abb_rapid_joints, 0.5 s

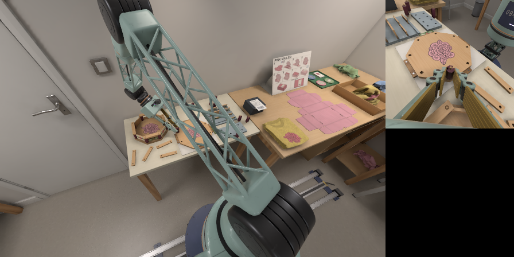R joints -17 60 92 -22 71 167, 665 75 59, -50 -52 -69, -71 70 -1, 21. Torso joints 163. Camera 51 183 807, 59 -23 -78, -36 -93 0
MoveAbsJ [-17.3,60.4,92.4,-21.6,70.6,167.3], vmax, fine, tool0;
g_MoveTo 21.0;
Set_torso [163.0];

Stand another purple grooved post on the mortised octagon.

MoveAbsJ [-17.2,60.4,92.5,-21.5,70.3,167.2], vmax, fine, tool0;
g_MoveTo 36.3;
